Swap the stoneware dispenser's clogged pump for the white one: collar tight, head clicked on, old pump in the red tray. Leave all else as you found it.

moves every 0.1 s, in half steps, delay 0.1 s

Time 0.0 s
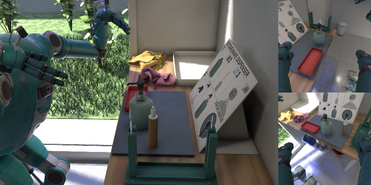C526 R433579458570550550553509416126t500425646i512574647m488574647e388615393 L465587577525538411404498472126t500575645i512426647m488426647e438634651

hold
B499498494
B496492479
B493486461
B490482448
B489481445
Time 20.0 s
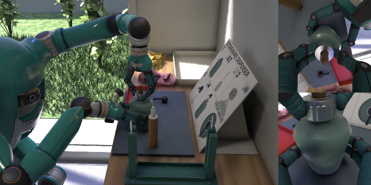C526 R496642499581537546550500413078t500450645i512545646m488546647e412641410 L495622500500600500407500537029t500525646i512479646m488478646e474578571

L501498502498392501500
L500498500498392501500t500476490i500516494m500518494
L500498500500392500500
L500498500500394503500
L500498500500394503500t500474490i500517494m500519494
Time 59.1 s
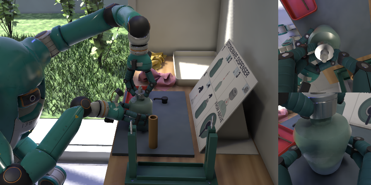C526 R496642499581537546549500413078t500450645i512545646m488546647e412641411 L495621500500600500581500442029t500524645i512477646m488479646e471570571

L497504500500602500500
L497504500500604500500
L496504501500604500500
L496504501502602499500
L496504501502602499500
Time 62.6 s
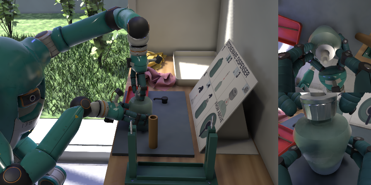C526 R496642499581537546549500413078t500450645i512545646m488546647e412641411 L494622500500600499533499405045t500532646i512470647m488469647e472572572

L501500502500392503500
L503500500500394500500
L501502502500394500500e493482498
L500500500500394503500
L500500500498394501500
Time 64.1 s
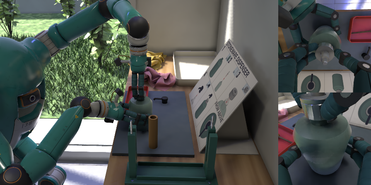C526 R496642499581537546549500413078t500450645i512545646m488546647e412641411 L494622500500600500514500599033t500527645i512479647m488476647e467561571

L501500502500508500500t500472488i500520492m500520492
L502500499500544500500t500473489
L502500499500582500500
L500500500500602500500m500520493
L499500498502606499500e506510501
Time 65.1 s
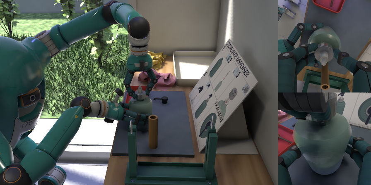C526 R496642499581537545549500413078t500450645i512545646m488546647e412641411 L495622500500600500599500511029t500524645i512479646m488477646e470567572

L496500498500606497500
L496500498502608499500e503508500
L497502500502606499500
L497502500500606500500
L497502500500606500500
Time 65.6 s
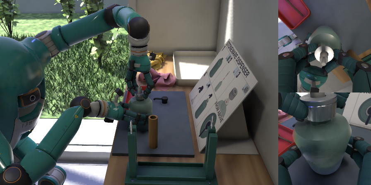C526 R496641499581537545549500413078t500450645i512545646m488546647e412641411 L495622500500600500564499423029t500524645i512479646m488477646e472570572

L497502500502606499500
L497502500502608499500
L497502500502608499500e503508498
L496502501502606499500
L496500501502608499500
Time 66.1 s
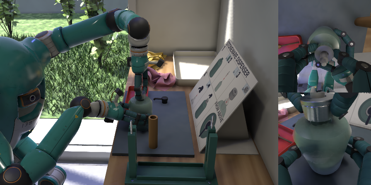C526 R496642499581537546549500413078t500450645i512545646m488546647e412641411 L495622500500600499471500404029t500524645i512479646m488477646e473574572

L498500501500608500500
L498502501501606502500
L498502501502606499500e502504499
L498500501502606499500
L498500501502606499500
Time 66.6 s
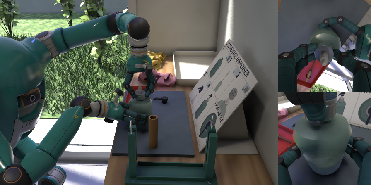C526 R496642499581537546549500413078t500450645i512545646m488545647e412641411 L495622500500600499404500472029t500524645i512479646m488477646e474577572

L500500500502606499500
L498500501502606499500t500480493i500515495m500515495
L500500500500608500500t500493498i500505499m500505499
L500500500500600500500t500501500i500499500m500499500
L500502500500562500500t500502500i500498500m500498500
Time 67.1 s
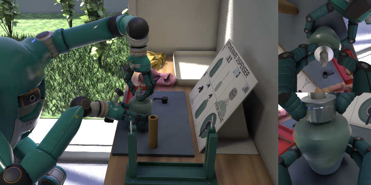C526 R496642499581537546549500413078t500450645i512545646m488545647e412641411 L494622500500600499424500565030t500524645i512478646m488476646e475580571

L500502500500516500500t500503500i500497500m500497500
L502500499500458500500t500504500i500496500m500497500e497488500
L502500499500412500500t500506500i500494500m500495500
L500500500500394500500t500504500m500496500
L500502500498390501500t500502500
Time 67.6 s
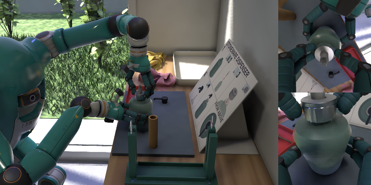C526 R496642499581537546549500413078t500450645i512545646m488545647e412641411 L494622500500600500421501561040t500530645i512473647m488472647e474579571

L502500499498390501500i500498500m500499500
L503500500498392501500
L501500502498390501500e497486500
L500500500498390501500
L500500500498392501500
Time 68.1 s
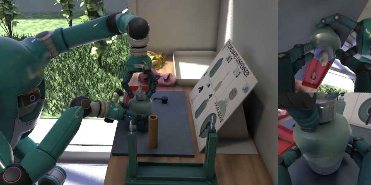C526 R496642499581537546549500413078t500450645i512545646m488545647e412641411 L495622500500600499407500464045t500532645i512470647m488470647e474577572

L500500500500392503500
L500502500500390503500e494484502
L502502499500388500500
L503500500500388500500
L500500500498390501500
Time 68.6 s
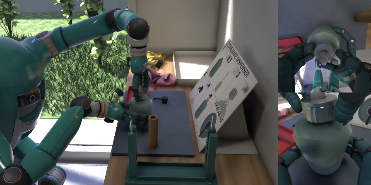C526 R496642499581537546549500413078t500450645i512545646m488545647e412641411 L494622500500600500483500402045t500532645i512470647m488470647e473574572

L500498500498390501500
L501500502498392501500
L503500500500390503500e493482498
L502500499500390503500
L500500500500390500500
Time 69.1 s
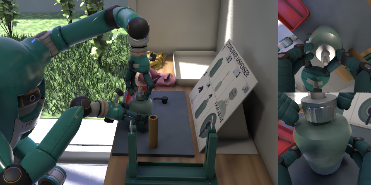C526 R496642499581537546549500413078t500450645i512545646m488545647e412641411 L494623500500600499575500434045t500532645i512470647m488470647e471570572

L501502502500392500500
L502500499498392501500
L500500500500390503500t500496500i500504500m500504500
L500500500498390501500i500505500m500505500e490478497
L502500499498390501500t500496500i500505500
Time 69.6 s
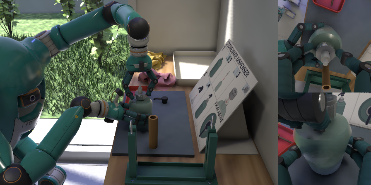C526 R496642499581537546549500413078t500450645i512545646m488545647e412641411 L494622500500600500595500530044t500531645i512470647m488470647e470567572

L501500502498390501500t500501500i500505500m500505500
L501500502500398503500t500501500i500505500m500505500
L500500500501436502500i500505500m500505500
L502500499500476500500i500505500m500499500
Li500505500m500499500
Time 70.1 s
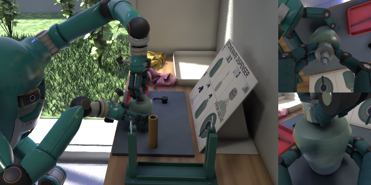C526 R496642499581537546549500413078t500450645i512545646m488545647e412641411 L494622500500600500537500593035t500529645i512477647m488476647e468562571

Lt500497499i500502499m500503499
Lt500488497i500509497m500510497
L501502502500508500500t500479494i500516494m500517495
L501502502500546500500t500481494
L500500500502586499500
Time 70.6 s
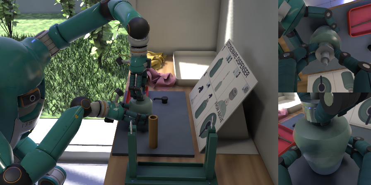C526 R496642499581537546549500413078t500450645i512545646m488545647e412641411 L494622500500600499537501593030t500526645i512479647m488478646e468562571

L500500500502604499500
L500502500502608499500e506512501
L500502500500610500500
L499500498502608499500t500480493i500517494m500517495
L500502497502610499500t500482493i500516494m500516495
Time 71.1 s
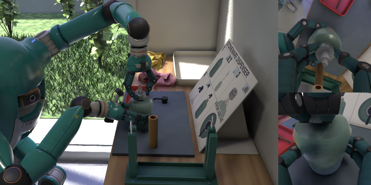C526 R496642499581537546549500413078t500450645i512545646m488545647e412641411 L494623500500600500596500528029t500526645i512480646m488479646e470566572

L500502497502610499500t500479492i500518493m500517494
L499502498500608500500t500476491i500519493m500519494
L499502498499608498500t500475490i500520492m500520493e504508502
L499500498499610498500
L498500497502610499500
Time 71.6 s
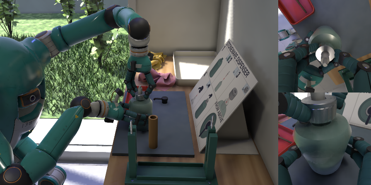C526 R496642499581537545549500413078t500450645i512545646m488546647e412641411 L495623500500600500574500433029t500526645i512480646m488479646e472571572

L498500497502610499500
Ri500476498 L496500498500610500500
L496500498499610498500
L496500498499606498500
L496500498502590499500e502504496
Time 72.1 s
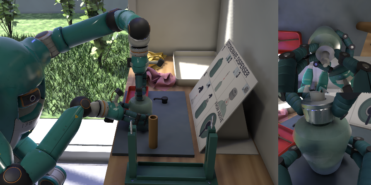C526 R496641499581537545549500413078t500450645i512545646m488546647e412641411 L495623500500600500483500402029t500526645i512480646m488479646e473575572

L496500498502572499500
L496500498500564500500
L497500500498558501500
L497500500500538500500
hold
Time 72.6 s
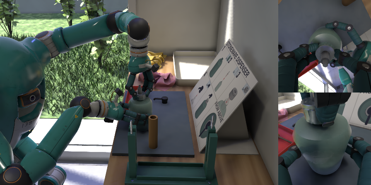C526 R496641499581537545549500413078t500450645i512545646m488545646e412641411 L495623500500600499424500435029t500526645i512480646m488480646e474577572

hold
hold
L497500500501524502500
L497500500501546502500
L496500498500556500500
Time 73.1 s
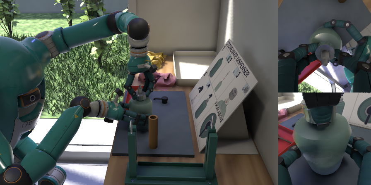C526 R496642499581537545548500412078t500450645i512545646m488545646e412642411 L495623500500600500417500444029t500526645i512479646m488480646e474577572

L499500496497552500500i500524491m500516494
L498500494498534501500
Li500526491m500513495
L499500493
L499500493
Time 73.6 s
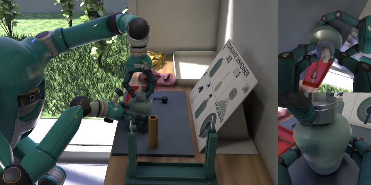C526 R496641499581537545548501412078t500450645i512546646m488546647e412641411 L495623501500600500403500475027t500525644i512477647m488485645e474578572

Lt500482493i500521493m500508497
Lt500494498i500507498m500503499
L499498493t500501500i500499500m500499500
Lt500502500i500498500m500498500
L499498493500498500500t500503500i500497500m500497500
L499498493500486500500t500504500i500497500m500497500
L499496496498474501500t500509501i500492500m500487500
L499482498498476501500i500494500m500485500e494482499
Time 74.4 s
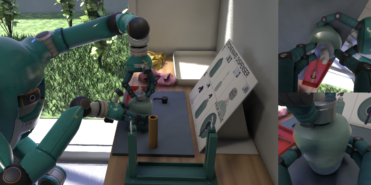C526 R496642499581537545549500413078t500450645i512545646m488545647e412641411 L495622500500600500404500471036t500528645i512473647m488478646e474578571

L500460500500482500500t500503501m500485500
L501432502499482498500m500495500
L503420508499480498500t500496500i500504499m500504500
L516444536496474495500t500495500m500505500
L527480567491470492500t500496500m500505501
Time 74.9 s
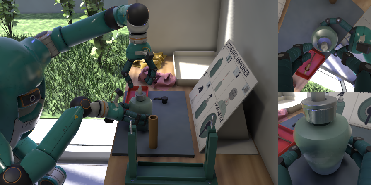C526 R496642499581537545549500413078t500450645i512545646m488546647e412641411 L495609501500600499412500453050t500534646i512468647m488465646e472571570

L535504590487468490500t500499500i500501500m500501500
L535514594489468489500t500496499i500504500m500503500
L536518591489468489500t500499500i500501500
L536520591487468487500e475512601
L534522593487468487500t500501500i500499500e470512595
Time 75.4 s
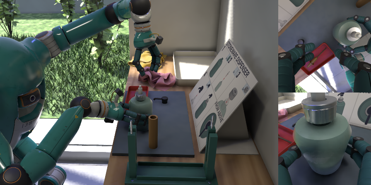C526 R496642499581537545549500413078t500450645i512545646m488545647e412641411 L504609522512599491430502429040t500529645i512473646m488470647e469572595

L533526588489468489500e466516587
L531542575489468489500
L524558560490468487500
L512576539493470488500
L505586519495474491500
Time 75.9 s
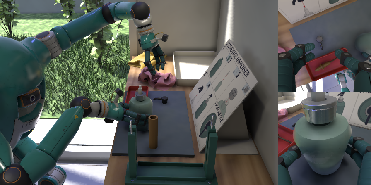C526 R496642499581537545549500413078t500450645i512545646m488546647e412641411 L512618544528595486454500411041t500529645i512472646m488471647e461577617

L502574506495482494500
L500550500496488495500
L500526500
hold
hold
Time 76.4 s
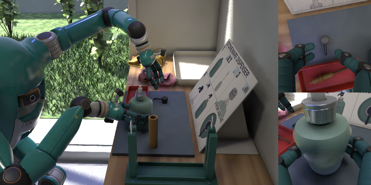C526 R496642499581537545549500413078t500450645i512545646m488545647e412641411 L513634546536593488469499405041t500529645i512472646m488471647e460582621

hold
L507516499500506500500t500498500i500501500m500502500
L516534498500512500500t500495499i500504499m500504499
L525554496503518500500t500498500i500501500m500501500
L529564492503520500500t500495499i500504499m500504499e513520490
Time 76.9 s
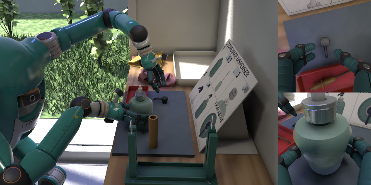C526 R496642499581537545549500413078t500450645i512545646m488546647e412641411 L515639546535593486463500407036t500527645i512474646m488473646e460584621

L525556493500514500500t500497501i500504501m500504501e511514489
L516540495t500496501
L508522497t500497501i500503501m500504501
Lt500495500i500505500m500505500
Lt500495500i500505500m500506500
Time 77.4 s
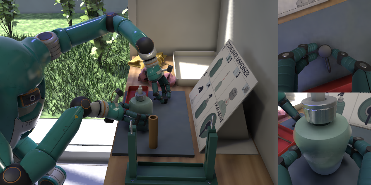C526 R496642499581537545549500413078t500450645i512545646m488545647e412641411 L520650544533593484456500410027t500522646i512478647m488478647e463588619

Lt500495500i500505500m500506500
Lt500499500i500501500m500506500
Lm500503500
Lt500492497i500506498m500505498
Lt500485494i500511496m500508496
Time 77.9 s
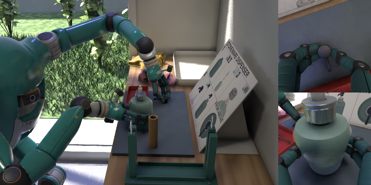C526 R496642499581537545549500413078t500450645i512545646m488546647e412641411 L520650544533593484456500410021t500520646i512480647m488483647e463588619

L501496502m500509496
L501480502t500487495
L502458499500498500500i500511497
L502430499500496500500
L502408499500496500500
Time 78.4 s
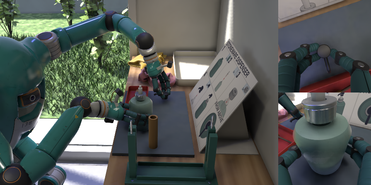C526 R496642499581537545549500413078t500450645i512545646m488546647e412641411 L520644544533593484457500410018t500518645i512481647m488485646e463587619

L502398499500494500500
L499394496500494500500
L492398483500494500500e503462475
L483406468500494500500e505460468
L470424445500494500500e511464459
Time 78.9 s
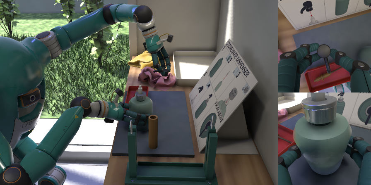C526 R496642499581537545549500413078t500450645i512545646m488546647e412641411 L519616542535593485461500408018t500518645i512481647m488485646e462578616

L458446426499494498500
L451470414499494498500
L447484409499496498500
L446492408499496498500
L446496408496496498500
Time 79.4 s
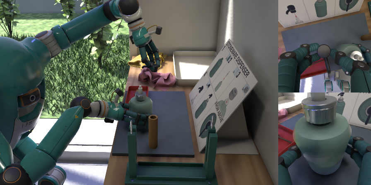C526 R496642499581537545549500413078t500450645i512545646m488545647e412641411 L506605520537592486466499406018t500518645i512481647m488485646e466571601

L447496409496496498500e509478427
L453498417499496498500
L467508442499498498500
L483522472
L495520491
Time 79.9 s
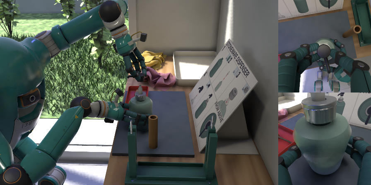C526 R496642499581537545549500413078t500450645i512545646m488545647e412641411 L494606500539591486469498405018t500518645i512481647m488485646e469566583

hold
hold
hold
L500504503
L501508504
L502510503
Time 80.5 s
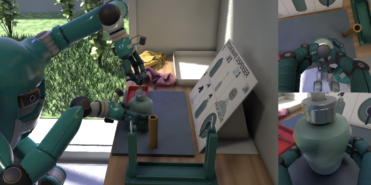C526 R496642499581537545549500413078t500450645i512545646m488545647e412641411 L494608500539591485469498405018t500518645i512481647m488485646e470567583

L503510500500498500500
L500512500
L500512500
L501510502i500511496m500507498
hold
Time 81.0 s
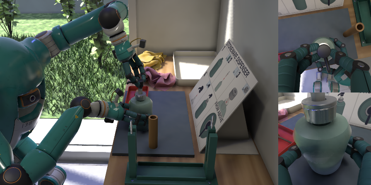C526 R496642499581537545549500413078t500450645i512545646m488545647e412641411 L494610500539591486470498405018t500518645i512481647m488485646e470569583

hold
Lt500486494i500512495m500508497
Lt500483493i500515494m500510496
L500504500t500477489i500519492m500515494
L500508500t500474487i500521491m500517493
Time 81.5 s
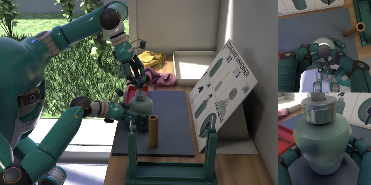C526 R496642499581537545549500413078t500450645i512545646m488545647e412641411 L494611500539591486470498405017t500518645i512482646m488485646e470569583

L500512500i500522491
L500514503
L501514502
L501516502
hold
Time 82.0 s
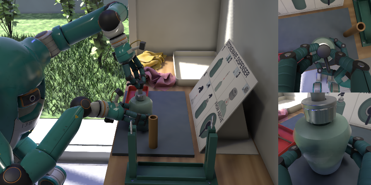C526 R496642499581537545549500413078t500450645i512545646m488545647e412641411 L494612500540591485470498405016t500517645i512482646m488486646e470569584

hold
L501508502
L501502502
L501496502
L501492502
hold
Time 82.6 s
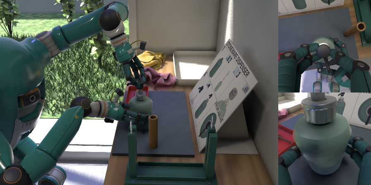C526 R496642499581537546549500413078t500450645i512545646m488545647e412641411 L494612500539591486470498405016t500517645i512482646m488486646e470569583

hold
R502502499t500523498i500482499m500482498 L498496501
R502500499t500508500i500494500m500494500 L498500501t500481492i500517494m500512495
Rt500499500i500501500m500501500 Lt500493498i500506499m500504499
Rt500498500i500502500m500502500 L500502500t500501500i500499500m500499500
R500500500t500498500i500503500m500503500 Lt500502500i500498500m500498500
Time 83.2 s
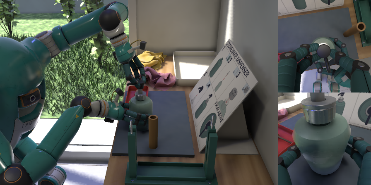C526 R496641499581538545549500413081t500448645i512546646m488546647e413641411 L494612500539591485470498405017t500518645i512481647m488485646e470569583

Rt500497500i500504500m500504500 Lt500503500i500497500m500497500
Rt500489500i500512500m500512500 Lt500504500i500496500m500496500
R499498498t500486500i500517500m500517500 L498500501t500513500i500488500m500484500
R488492494t500489500m500514500 L494486502i500491500
R475484487t500495500 L488468504t500502500i500499500m500495500
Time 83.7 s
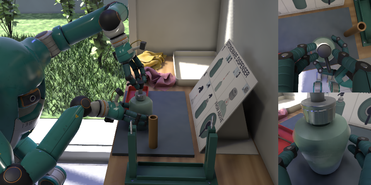C526 R496641499581538545549500413107t500436645i512560647m488560647e413641411 L494612500539591486470498405035t500527645i512473647m488476647e470569583

R459476476 L478448507t500505500i500495500m500493500
R448468469 L472434509t500512500i500488500m500487500e482464504
R444464467 L469428509t500515500i500486500m500485500e480460503
R445464469 L470430511m500489500
R459474476e474468467 L477446510
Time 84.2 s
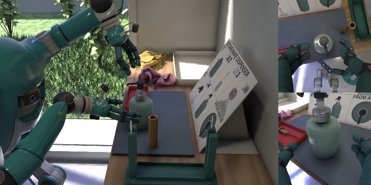C526 R483633492581538545549500413114t500433645i512565646m488565647e406637403 L487596502539591486469498405064t500541645i512460647m488460647e467562584

R472484484e482476476 L485464507
R487490493e490490490 L494482502
L497494500
L500500500
hold
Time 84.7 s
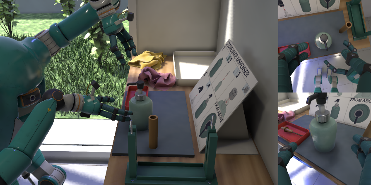C526 R478630489581538545549500413114t500433645i512565646m488565647e402632398 L484589504539591486469498405069t500544645i512458647m488457647e465558584

hold
R500500500
hold
hold
hold
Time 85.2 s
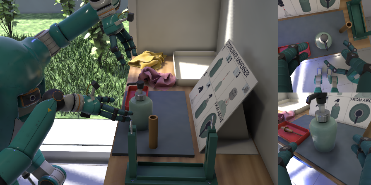C526 R478630489581538545549500413114t500433645i512565646m488565647e402632398 L484589504539591486469498405069t500544645i512458647m488457647e465558584

hold
hold
hold
hold
hold
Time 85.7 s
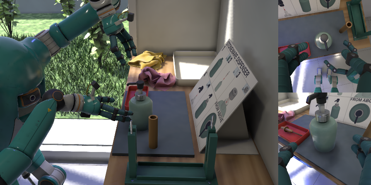C526 R478630489581538545549500413114t500433645i512565646m488565647e402632398 L484589504539591486469498405069t500544645i512458647m488457647e465558584

done
